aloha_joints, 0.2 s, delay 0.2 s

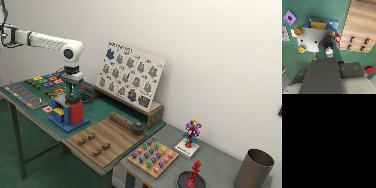R joints -70 78 100 119 -74 -87 -77, 675 56 186, 1 0 -100, 44 -90 0, 26. Torso joints 571. Base. Camera 179 -851 741, 66 59 -46, 71 -70 12
[-1.226, 1.359, 1.752, 2.082, -1.295, -1.515, -1.341, 0.28, 0.571, 0.000, 0.000, 0.000]

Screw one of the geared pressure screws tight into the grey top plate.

[-1.199, 1.450, 1.815, 2.082, -1.337, -1.417, -0.456, 0.00, 0.571, 0.000, 0.000, 0.000]
